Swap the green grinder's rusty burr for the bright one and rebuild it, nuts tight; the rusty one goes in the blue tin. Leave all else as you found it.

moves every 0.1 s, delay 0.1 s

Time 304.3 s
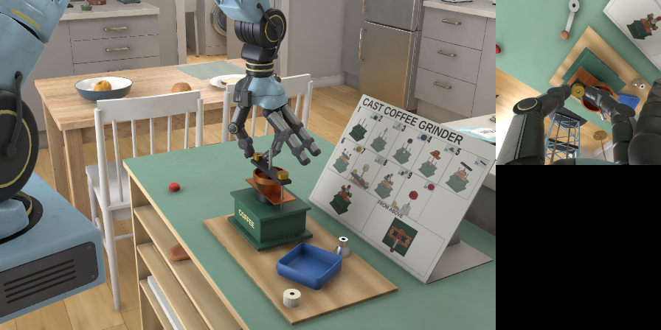C523 R508617548500600500588500453022t500476676i530624658m500521678r470624657e449469487

R500500500500459500500t500509497i500491508m500486495r500493506
R500499500500448500500t500509497i500491507m500486495r500492506
R500499500500446500500i500492506r500492506
R500499500500446501500t500509497i500492506r500492506
R500499500500446501500i500494504r500492505
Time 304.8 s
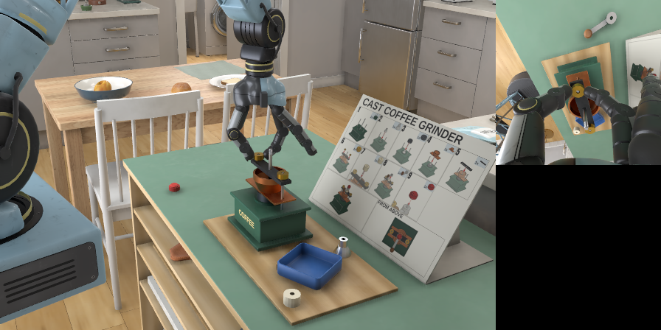C523 R508617548500600500594500534019t500477675i530611668m500520677r470613666e458468481

R500499499500446500500r500492505
R500499499500447500500r500492505
R500499500500447501500i500497501r500492505
R500499500500447501500i500497502m500486495r500492505
R500499499500450500500i500496502r500494503
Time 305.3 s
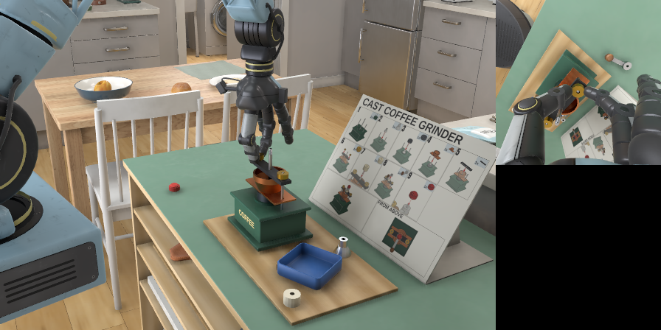C523 R508617548500600500527500596019t500477675i530605672m500519677r470601674e469468474

R500500500500467500500i500495503
Ri500497501
Ri500497501r500498501
hold
Ri500496502r500497501
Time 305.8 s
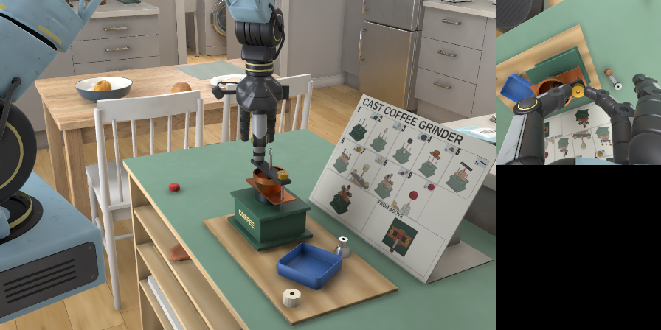C523 R508617548500600500499500600019t500477675i530600674m500519677r470596676e472469472

R500499499500500500500t500504499i500499501m500493498r500499500
Rt500499500i500501500m500499500r500501499
R501500500500511500500i500502499m500501500
R501500500500531500500t500499500
R500500500500547500500t500499500m500501500r500501500
R499499500500553500500t500499500m500501500
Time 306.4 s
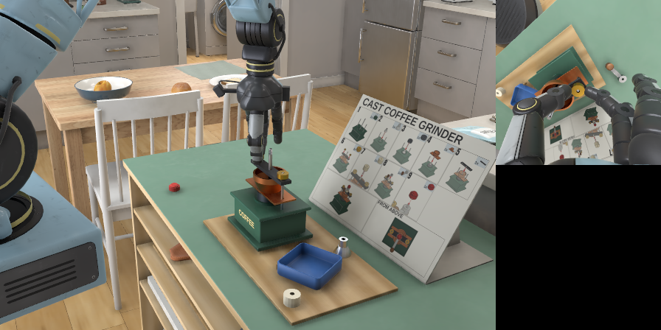C523 R508617548500600500535500594022t500476676i530600674m500521678r470597675e468468475

R500500499500554500500t500498500m500502500
R500500500500554500500
R500500500500554499500
R500499500500554499500i500511493m500501500r500512493
R500500499500553499500t500501500i500524483m500499500r500528481
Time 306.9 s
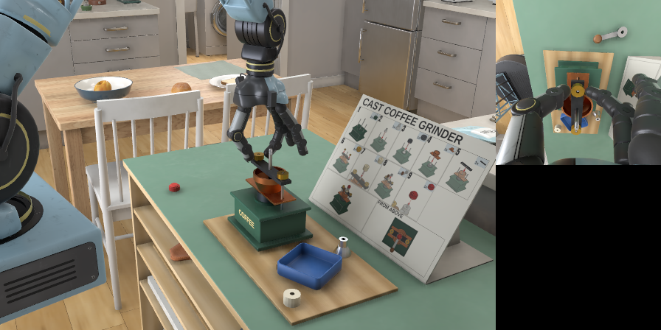C523 R508617548500600500597500526026t500474676i530602673m500523678r470599675e457468482

R500500499500553500500t500504500m500496500r500526482
R500500500500553500500t500502499m500497499r500516488
R500500500500542500500t500501500i500506495m500499500r500506495
R500500500500522499500m500499500
R500500500500495499500t500504499i500499501m500493498r500499501
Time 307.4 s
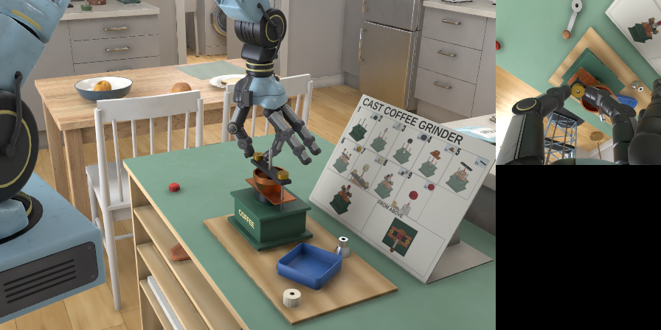C523 R508617548500600500588500452023t500475676i530625657m500521678r470625657e449469487

R500499500500469500500t500508498i500493506m500488496r500493506
R500500500500452501500t500510497m500485495
R500500500500446501500i500492506r500492506
R500500500500445500500t500509497i500492506r500492506
R500500500500446500500i500492506m500487495r500492506
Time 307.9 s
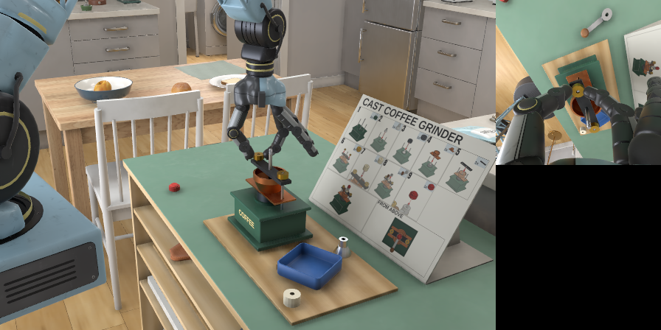C523 R508617548500600500597500525018t500477675i530616664m500519677r470616664e457468482

R500500499500447500500i500492505r500492505
R500500500500447500500i500492505r500492505
R500500500500446500500i500492505r500492505
R500500500500446501500i500492505r500492505
R500500499500447501500i500492505r500492505
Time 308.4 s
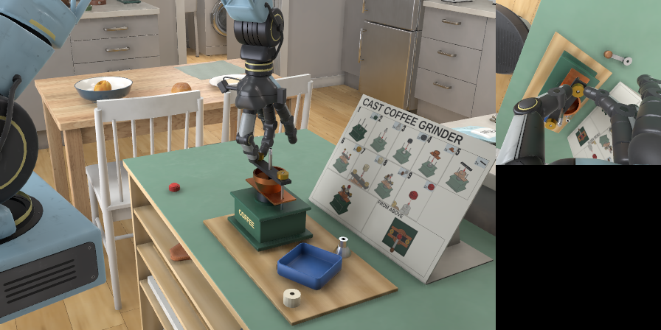C523 R508617548500600500536500593018t500478675i530604672m500519677r470604672e468468475

R500500499500458501500t500504499i500498501m500493498r500498501
R500500499500478500500t500499500i500505497m500499500r500505497
R500500500500505500500i500506496m500501500r500506496
R500500500500532500500t500499500
R500500500500548500500t500499500
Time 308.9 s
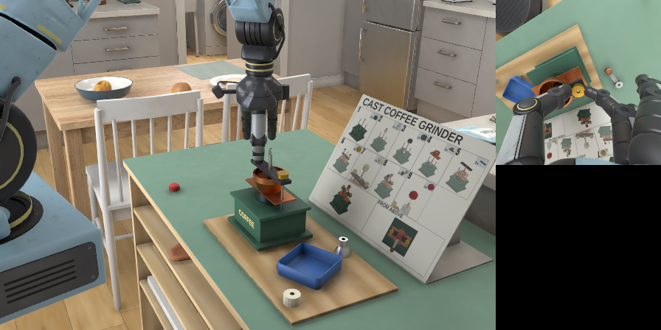C523 R508617548500600500517500599022t500476676i530605671m500521678r470605671e470468473

R500500500500554500500t500499500m500500499
R500500500500554500500t500498500m500501500
R500499500500554500500m500501500
R500499500500554500500t500499500m500501500
R500499500500554499500i500509494m500502500r500509494
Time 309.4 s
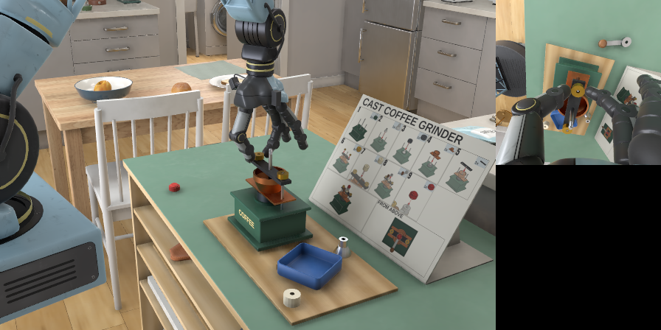C523 R508617548500600500590500543025t500474676i530606670m500522678r470606670e460468480

R500500499500553499500i500519487m500500501r500519486
R500500500500553500500t500504500m500497500
R500500500500553500500t500502500i500510492m500498500r500511492
R500500500500542500500t500501500i500503497r500504497
R500500500500522499500t500501500m500498500
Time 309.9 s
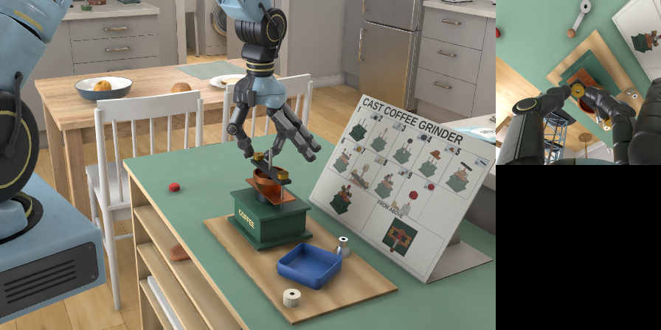C523 R508617548500600500590501456023t500475676i530622660m500522678r470625657e449469487

R500500499500495499500t500505499i500501499m500492498r500497502
R500500500500468500500t500508497i500497502m500487495r500494505
R500500500499451500500t500510497i500493505m500485495r500492506
R500500500499446500500i500492506r500492506
R500500500500446500500i500495504m500486495r500492506
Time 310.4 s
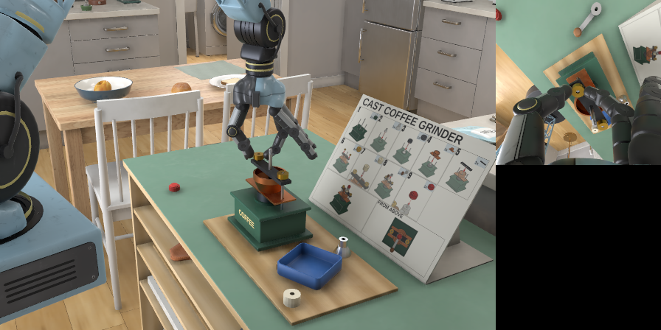C523 R508617548501600500600499506019t500477675i530611668m500520678r470617663e455468483

R500500499500447501500i500498501r500492505
R500500499500447501500r500492505
R500500500500446501500i500499500r500492505
R500500500500446501500i500496503r500492505
R500500500500447500500i500493504r500492505
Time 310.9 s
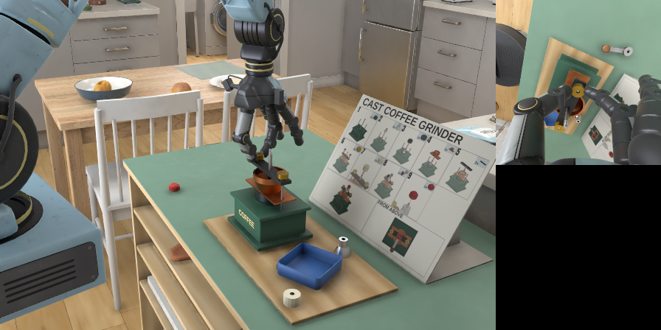C523 R508617548500600500553500585019t500477675i530608670m500520678r470606670e466468476

R500500500500447500500i500494503r500492504
R500500500500458500500i500499500r500492504
R501500499500478501500i500498501r500493503
Ri500496502
R500500500
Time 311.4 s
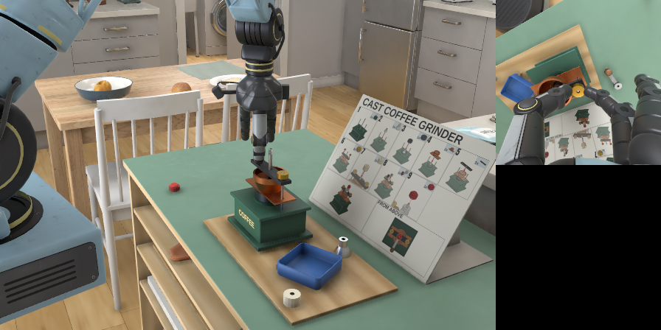C523 R508617548500600500498500600019t500477676i530601674m500520678r470595676e472469472

hold
Rt500507498m500489497
R500500500500500500500t500502499i500501500m500496499
R500500500500503500500t500499500m500501500
R500500500500521500500i500501499
R500500499500540500500t500499500m500501500
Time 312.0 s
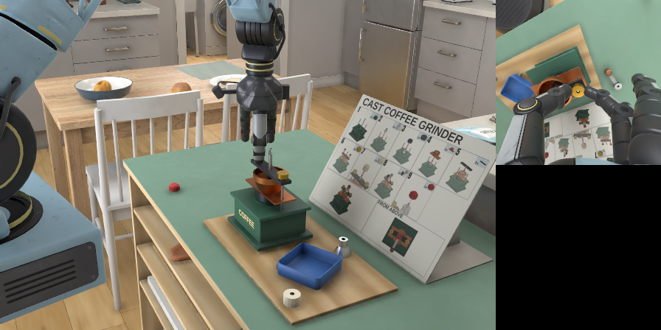C523 R508617548500600500502500600021t500476676i530600675m500521678r470595676e471468473

R500500500500552500500t500499500m500501500
R500500500500554500500t500498500m500502500
R500500500500554499500t500498500
R500499500500553499500t500498500
R500499500500553499500t500499500i500505498m500501500r500506497
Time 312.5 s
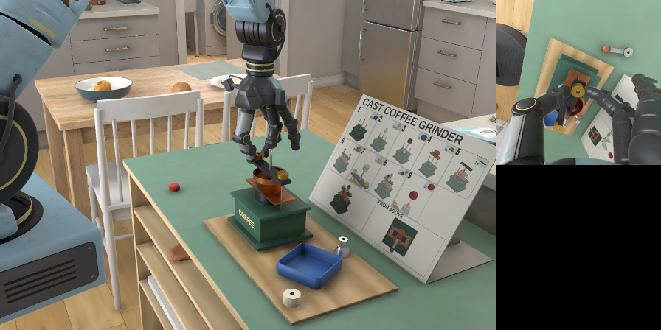C523 R508617548500600500580500560026t500474676i530600674m500523678r470594676e460468479

R501500500500554500500i500513492m500501500r500515492
R500500500500554500500t500503500i500524483m500498500r500530481
R499500500500553500500t500505500m500496500
R499500499500550499500r500516488
R500500499500532499500t500502499i500504497m500496499r500504497
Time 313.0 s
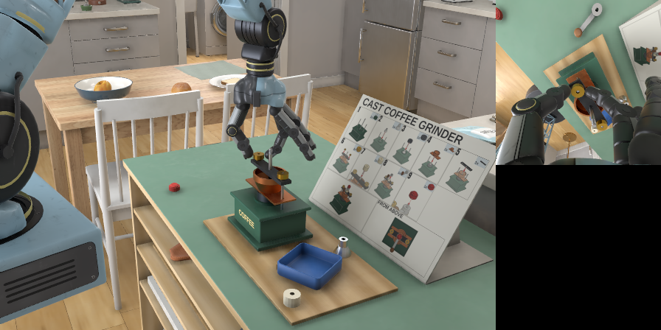C523 R508617548500600500595500470022t500476676i530622659m500521678r470622659e450469486

R500500500500509500500t500505498i500496504m500491497r500496503
R501500500500480500500t500509496i500493506m500485494r500493506
R501500500500459500500t500509497i500493506r500493506
R500499500500448500500t500509497i500492506r500492506
R500499500500446500500i500492506r500492506
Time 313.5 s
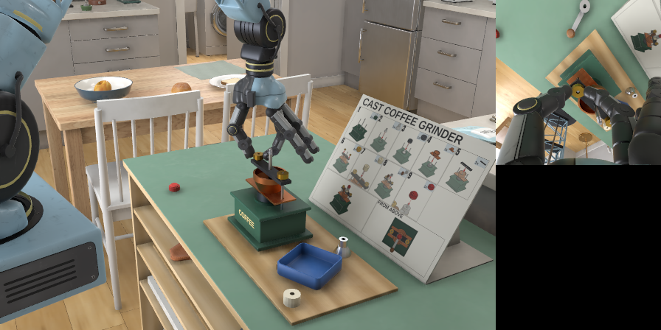C523 R508617548500600500599500487018t500477675i530618663m500519677r470618663e454468484

R500499499500446500500i500492506r500492506
R500499499500446501500i500492505r500492505
R500500500500447501500i500492505r500492505
R500500500500447500500
R500499500500447500500i500493504r500493504
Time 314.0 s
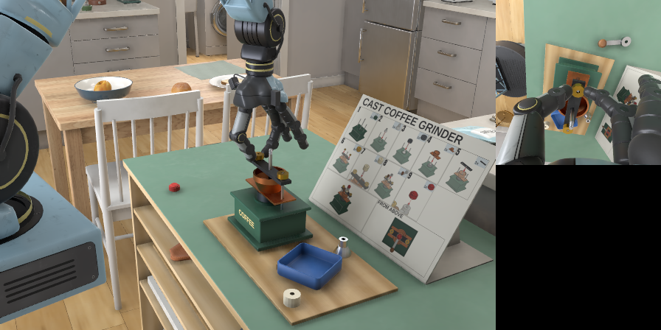C523 R508617548500600500568500573018t500478675i530606671m500519677r470606671e464468477

R500499500500446500500
R500500500500450501500t500506498i500497501m500490497r500497502
R500500500500467500500t500502499i500502499m500497499r500502499
R500500500500490500500t500499500i500504498m500501500r500504498
R500500500500519500500
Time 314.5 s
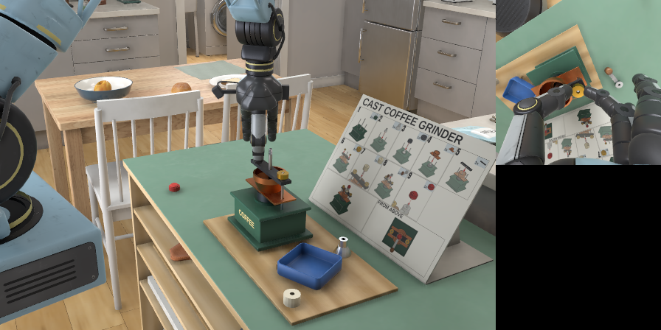C523 R508617548500600500498500600019t500477675i530602673m500520678r470602674e472468472

R500500499500541500500t500499500m500501500
R500500500500553500500t500499500m500501500
R499500500500555500500t500498500
R500499500500554500500
R500499499500553500500t500499500i500503498m500501500r500503498
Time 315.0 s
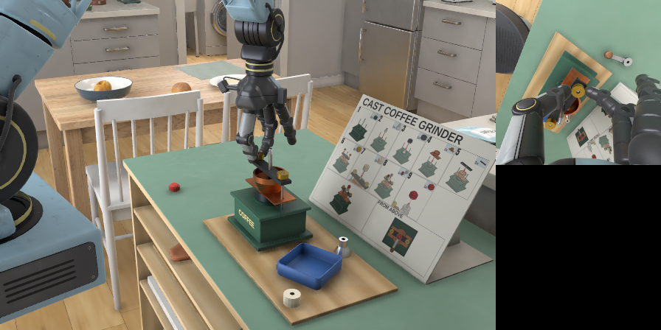C523 R508617548500600500568500574024t500475675i530604672m500522678r470604672e463468478

R500499500500553500500i500510493m500502500r500510493
R500500500500554500500
R500500500500554499500t500501500i500517487m500498500r500518486
R500500499500554499500t500504500m500496500
R500500500500550499500r500510492
